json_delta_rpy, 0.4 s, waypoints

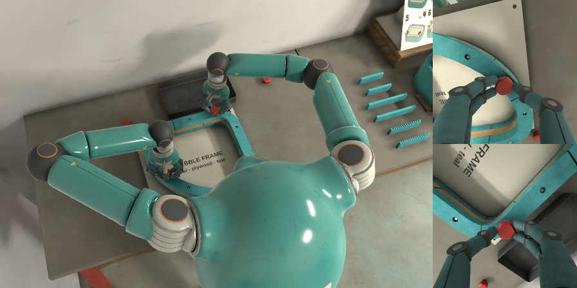R 497 -46 98, 0 0 -100, 70 71 0, 25, tips 0 -21 146, 12 22 147, -12 21 147. L 310 185 99, 0 0 -100, 24 97 0, 25, tips 0 22 146, 12 -20 147, -12 -21 147. Base. Camera -313 289 1325, 47 -20 -86, -33 -94 4

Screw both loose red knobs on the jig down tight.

{"right": {"position": {"x": -0.5, "y": 1.0, "z": -0.6}, "rotation": {"roll": 0.0, "pitch": 0.0, "yaw": -42.8}, "grip": 0.06, "thumb": {"thumb_x": 0.0, "thumb_y": 17.7, "thumb_z": -7.3}, "index": {"index_x": 0.0, "index_y": -12.1, "index_z": -4.0}, "middle": {"middle_x": 0.0, "middle_y": -14.4, "middle_z": -5.5}}, "left": {"position": {"x": 1.5, "y": -0.3, "z": -0.2}, "rotation": {"roll": 0.1, "pitch": -0.4, "yaw": -41.0}, "grip": 0.05, "thumb": {"thumb_x": 0.0, "thumb_y": -25.3, "thumb_z": -12.2}, "index": {"index_x": 0.0, "index_y": 19.3, "index_z": -8.1}, "middle": {"middle_x": 0.0, "middle_y": 20.4, "middle_z": -8.2}}, "base": {"forward": 0.0, "left": 0.2, "turn_left": 0.0}}
